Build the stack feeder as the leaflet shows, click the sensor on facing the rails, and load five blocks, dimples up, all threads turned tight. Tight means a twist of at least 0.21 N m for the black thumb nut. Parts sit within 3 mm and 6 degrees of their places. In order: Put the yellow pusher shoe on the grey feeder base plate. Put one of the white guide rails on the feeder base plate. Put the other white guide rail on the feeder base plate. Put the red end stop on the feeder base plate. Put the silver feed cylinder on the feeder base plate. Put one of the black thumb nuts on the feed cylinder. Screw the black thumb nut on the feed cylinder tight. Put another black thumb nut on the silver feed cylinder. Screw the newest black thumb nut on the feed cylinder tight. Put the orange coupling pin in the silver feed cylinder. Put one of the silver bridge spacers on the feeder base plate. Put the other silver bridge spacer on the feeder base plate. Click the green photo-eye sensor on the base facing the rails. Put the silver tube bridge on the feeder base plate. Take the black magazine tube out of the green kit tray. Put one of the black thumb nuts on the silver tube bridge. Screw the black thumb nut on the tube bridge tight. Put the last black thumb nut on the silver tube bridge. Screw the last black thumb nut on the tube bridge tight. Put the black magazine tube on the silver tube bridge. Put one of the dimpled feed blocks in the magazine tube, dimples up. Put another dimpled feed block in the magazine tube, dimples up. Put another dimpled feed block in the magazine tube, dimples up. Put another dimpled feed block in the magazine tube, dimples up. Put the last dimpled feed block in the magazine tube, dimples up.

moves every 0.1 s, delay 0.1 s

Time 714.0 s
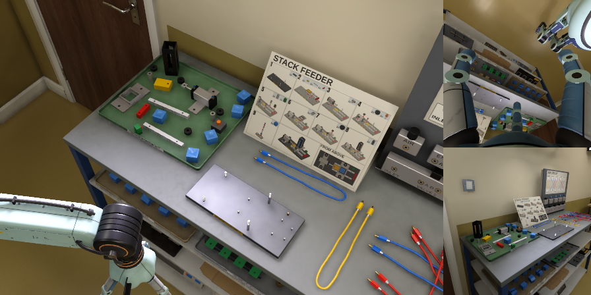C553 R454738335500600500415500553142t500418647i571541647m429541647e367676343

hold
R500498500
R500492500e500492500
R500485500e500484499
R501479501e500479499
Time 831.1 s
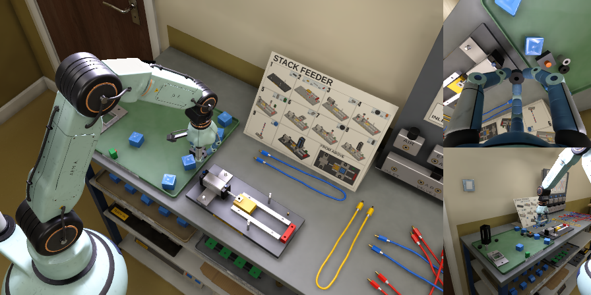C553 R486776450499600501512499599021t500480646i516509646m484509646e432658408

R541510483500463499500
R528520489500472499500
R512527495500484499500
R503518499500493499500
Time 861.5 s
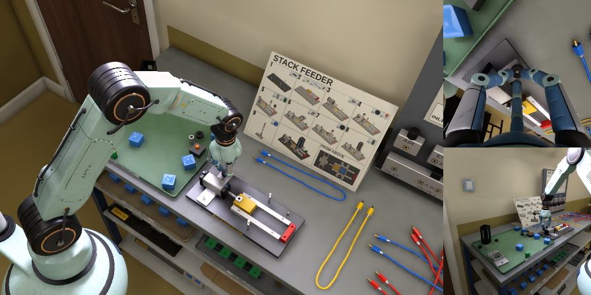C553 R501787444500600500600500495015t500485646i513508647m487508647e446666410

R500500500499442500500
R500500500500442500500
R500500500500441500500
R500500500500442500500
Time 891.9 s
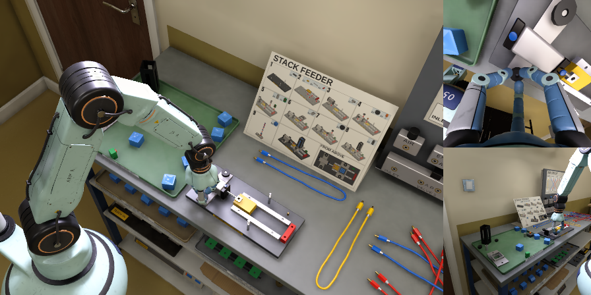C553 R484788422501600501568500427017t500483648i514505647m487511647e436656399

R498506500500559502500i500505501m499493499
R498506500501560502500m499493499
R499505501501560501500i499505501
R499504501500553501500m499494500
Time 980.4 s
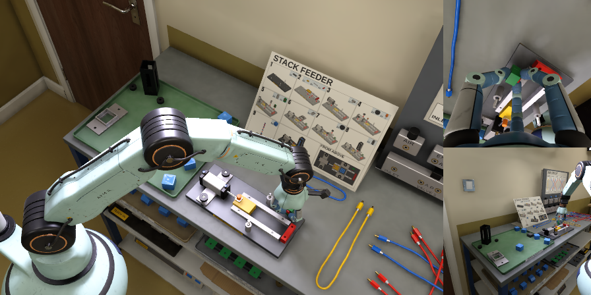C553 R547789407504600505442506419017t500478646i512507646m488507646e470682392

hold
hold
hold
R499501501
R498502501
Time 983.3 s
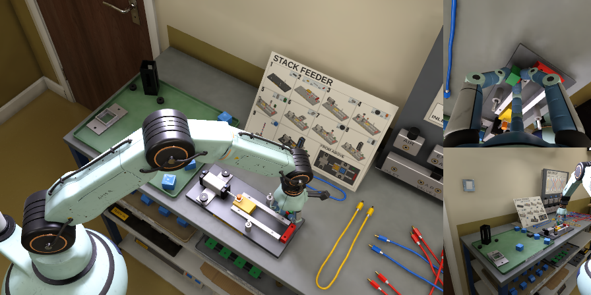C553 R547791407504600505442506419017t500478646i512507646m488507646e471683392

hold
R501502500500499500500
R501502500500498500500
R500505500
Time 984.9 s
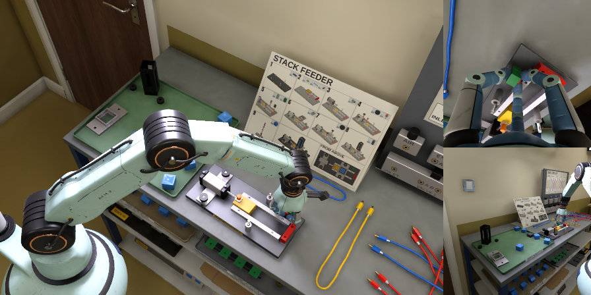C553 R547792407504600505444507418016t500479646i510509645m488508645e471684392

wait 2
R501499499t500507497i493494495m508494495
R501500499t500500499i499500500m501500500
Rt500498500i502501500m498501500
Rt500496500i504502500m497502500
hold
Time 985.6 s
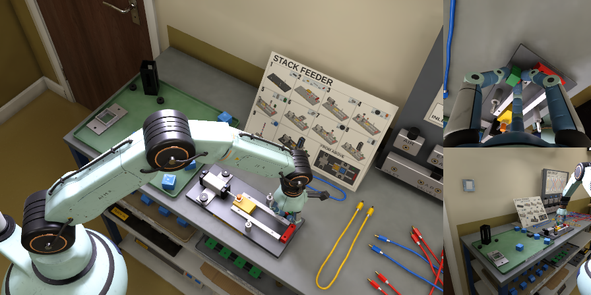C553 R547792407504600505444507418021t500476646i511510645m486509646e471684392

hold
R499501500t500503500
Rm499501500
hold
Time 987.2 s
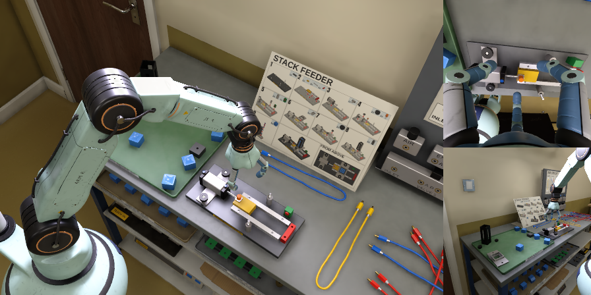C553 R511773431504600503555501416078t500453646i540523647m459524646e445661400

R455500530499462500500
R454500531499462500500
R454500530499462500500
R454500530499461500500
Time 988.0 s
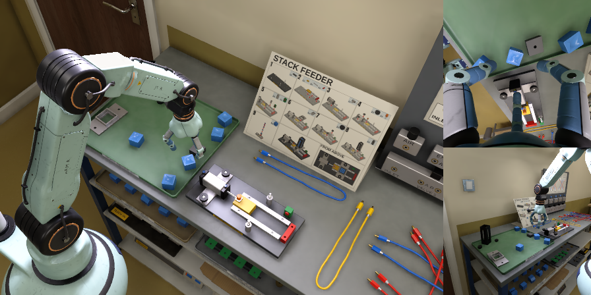C553 R471773458502600502598497519078t500453646i540523647m459524646e425654406

R455500530499463500500
R455500531500462500500
R455500531500462501500
R454500531499462501500
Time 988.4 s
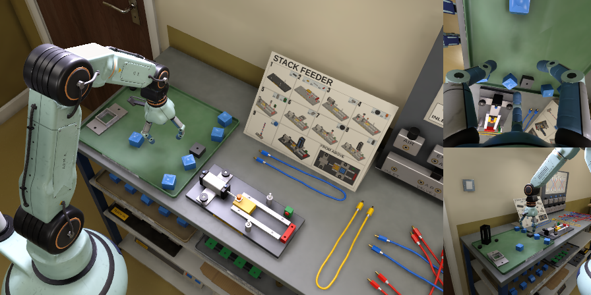C553 R451773471502600502571497570078t500453646i540523647m459524646e418654411

R454500530499462500500
R455500530500462500500
R455500530500462501500
R455500530499462501500
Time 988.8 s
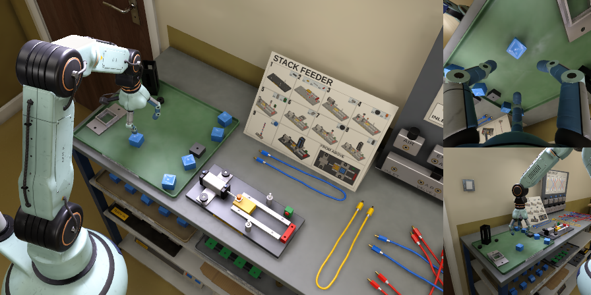C553 R430773485502600501520499598078t500453646i540523647m459524646e412656417

R455500530499463500500
R454500531500462501500
R455502530500462501500
R460512527500462501500
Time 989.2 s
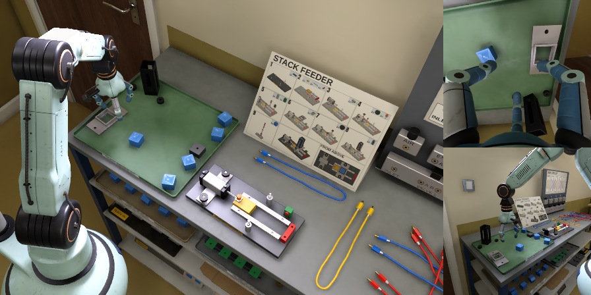C553 R410773498501600500462500593078t500453646i540523647m459524646e405660425

R466524523500464501500
R479530515500475501500
R492530506501487500500
R499519500501494500500
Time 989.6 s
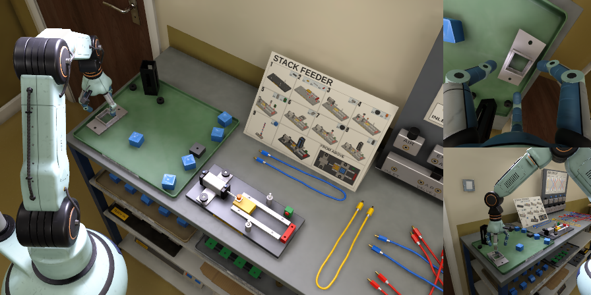C553 R398785507500600499425501566078t500453646i540523647m459524646e399669438

hold
hold
hold
hold
R501507500
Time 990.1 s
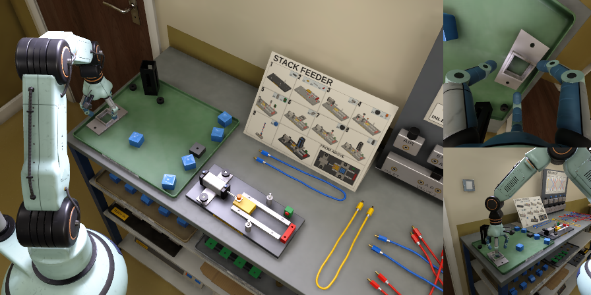C553 R398786506500600500423500564078t500453646i540523647m459524646e399669438

R501515500
R500517500
R500515501
R500512500
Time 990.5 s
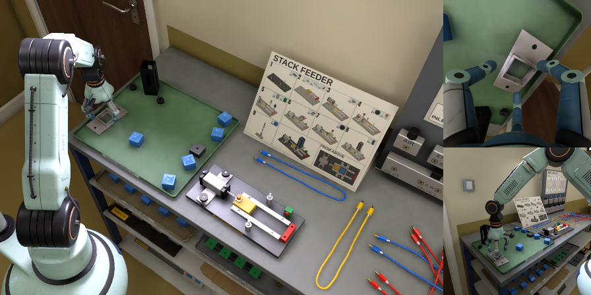C553 R398791506500600500423500564078t500453646i540523647m459524646e400672440

R500508500
R500504500
hold
hold
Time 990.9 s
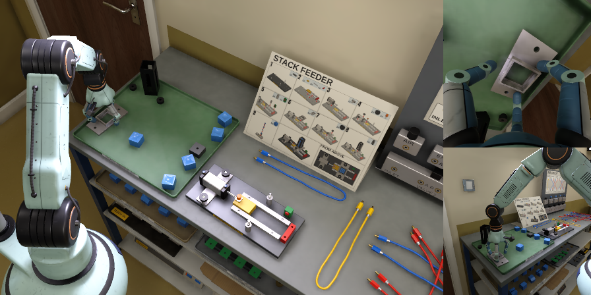C553 R398795507500600500423500564078t500453646i540523647m459524646e400674442

Rt500506500i495497500m505497500
Rt500512500i490494500m510494500
Rt500512500i490494500m510494500
Rt500512500m510494500
Rt500512500i501501499m499501500
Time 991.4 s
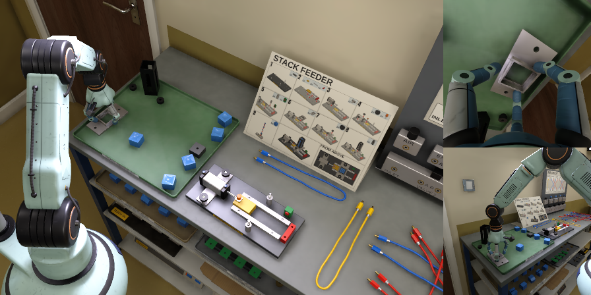C553 R398795507500600500423500564061t500464647i535519647m465519647e399673442

Ri501502499
Rt500504498i489495497m510496497
Rt500505497i479489494m520489494
Rt500509495i475486491m525487491
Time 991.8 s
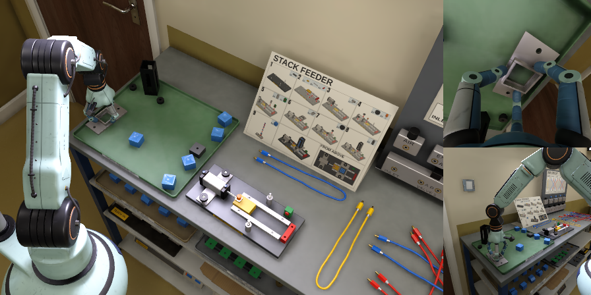C553 R398795506500600500423500564055t500472646i534519646m465519646e400674442

Ri476490492m524490492
Rm524492493
Ri476492493
Rm524493493
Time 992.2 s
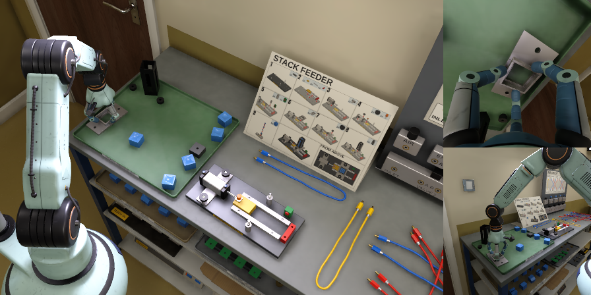C553 R398795506500600500423500564053t500472645i533516646m466517646e400674442

R500495500i476493493
R501473499
R504451497
R514445488
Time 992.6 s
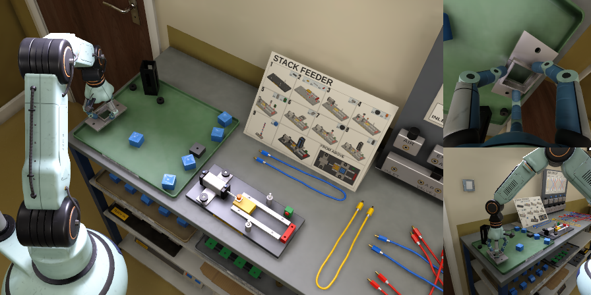C553 R399787506500600500423500564053t500472645i533517646m466517646e400671440

R525452480
R537469471i476493493m524494493
R546486465
R549495463
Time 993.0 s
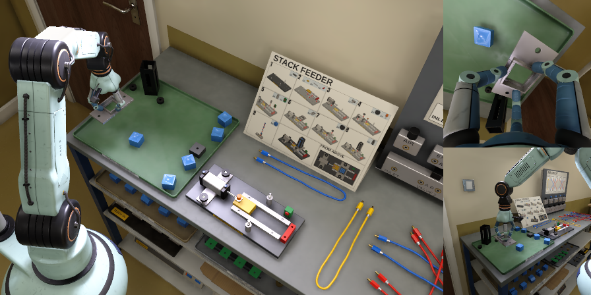C553 R414770494500600501423499564053t500473645i534518647m466518646e406658422

R550499462499499500500
R549500462t500508497i475494492
R550500461
R549500461
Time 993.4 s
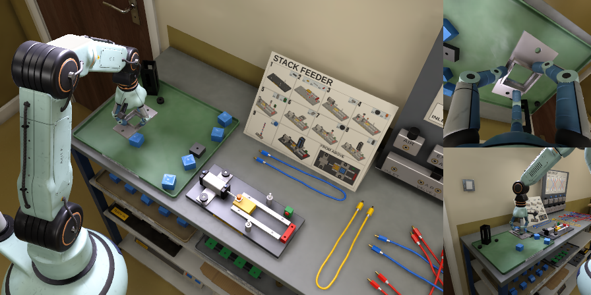C553 R436770477499600500423499564053t500473645i533518647m466518646e412653412

R549500461500499499500m524494492
R549500462i475494492
R550500462t500507498m525494492
R550500462
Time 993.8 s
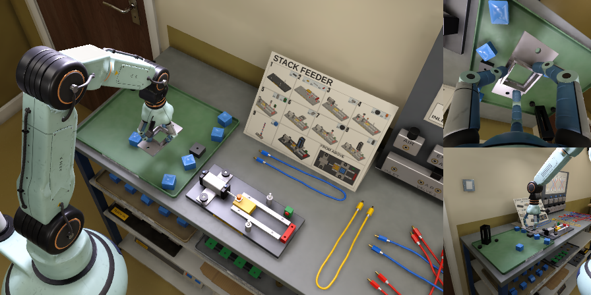C553 R457770460499600501422498563053t500473645i533518647m466518646e418652405

R549500462499499499500t500506498
R550500461
R550500462m525495492
R550500462i475494492
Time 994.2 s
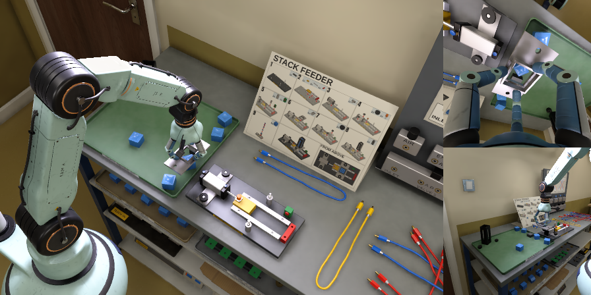C553 R476770445499600501422498562053t500473645i533518647m466518646e424652402

R550500462
R550500462499499499500t500505498i474495492
R550500462
R550500462
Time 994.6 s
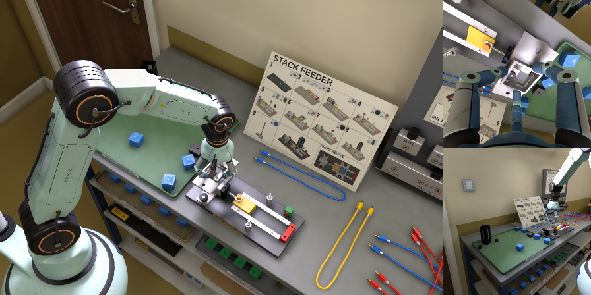C553 R501770426499600501421499562053t500473645i533519647m466519646e436656397

R550500461499500499500m526495492
R549500462
R545502466t500504499
R531512477
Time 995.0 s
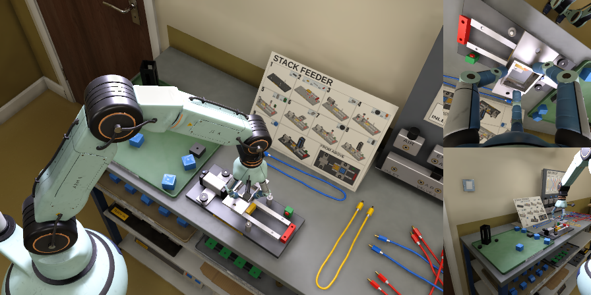C553 R521770410499600500421499561053t500473645i533519647m466519646e449662393

R517521488i474495492
R507516496
hold
R499499500500499499500
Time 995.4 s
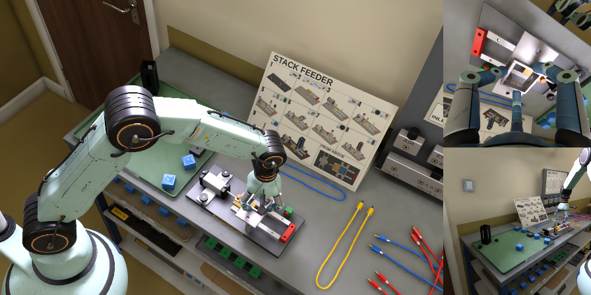C553 R526776407499600500421499562053t500473645i533519647m466519646e454666392

R499499500
hold
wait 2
R501500500500500501500
R504501499501500502500
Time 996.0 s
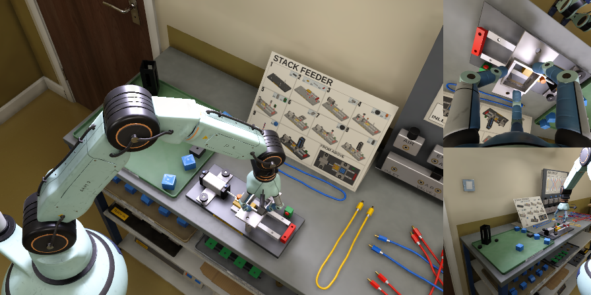C553 R526776407500600500421500561053t500473645i533519647m466519646e454666392

R504502499501500502500
R502504500
R500505500
R499505500
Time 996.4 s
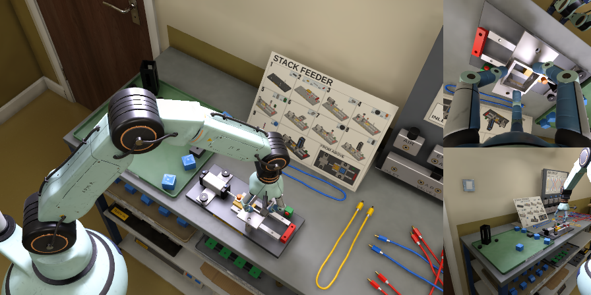C553 R527777406498600501421498561053t500473645i533519647m466519646e456668392

R499505500
R500505500t500504499
R500505500
R500505500
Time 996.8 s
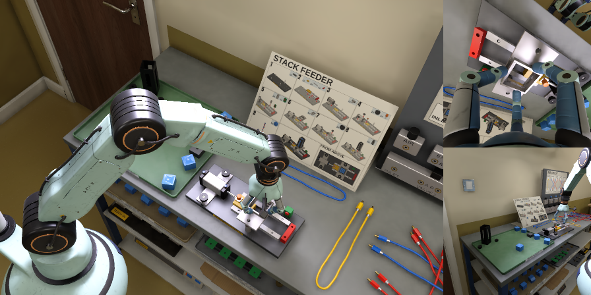C553 R527780406498600501421498561053t500473645i533519647m466519646e457669392

R500505500
R500505500
R500505500
R500505500
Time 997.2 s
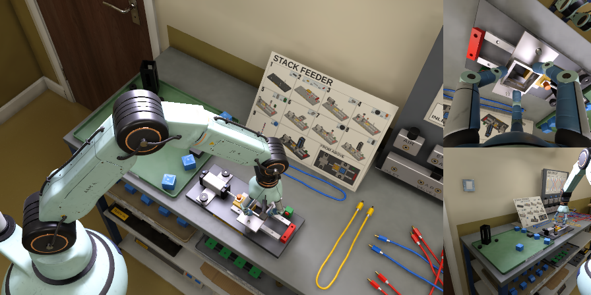C553 R527782406498600501421498561053t500473645i533519647m466519646e458669393

R500505500
R500504500
hold
R500499500
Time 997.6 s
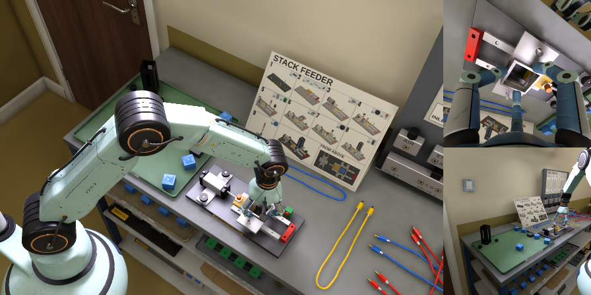C553 R527784406498600501421498561053t500473645i533519647m466519646e459670393

hold
R500500500
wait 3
R500500500t500502500i486496497m514496497
Rt500501500i498500500m502500500
Rt500498500i502501500m498501500
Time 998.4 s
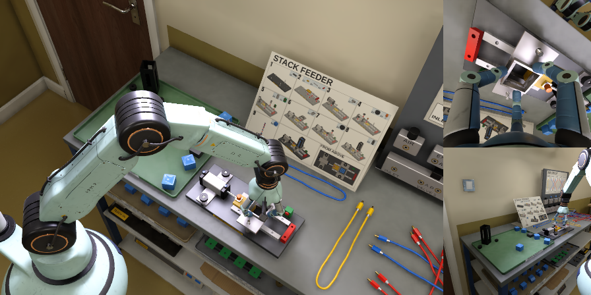C553 R527784406498600501421498561054t500472646i534518647m466519647e459670393

Rt500496500i503502500m497502500
Rt500486500i507505500m493505500
Rt500484501i509506500m491507500
Ri505503500m495504500
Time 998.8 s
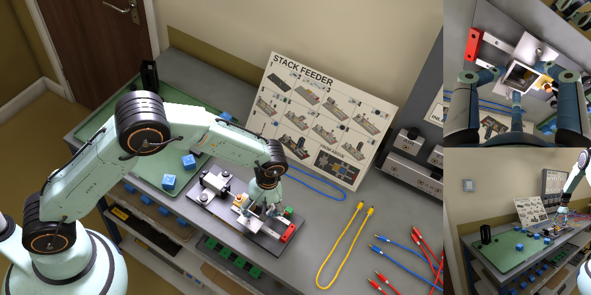C553 R527784406498600501421498561063t500467646i537521647m462521647e459670393

Ri500500499m501500500
Rt500498500
Ri498499500
Rt500499500
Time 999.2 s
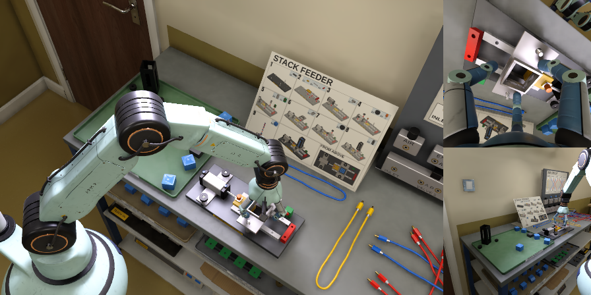C553 R527784406498600501421498561077t500454647i540523647m459523647e459670393

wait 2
R496478507500499500500t500502500i498499500m502499500
R490460516500498500500t500507499i491495499m509495499
R479468529500497500500t500503500i497498500m503498500
R470484542500495501500t500509499i489494498m511494498
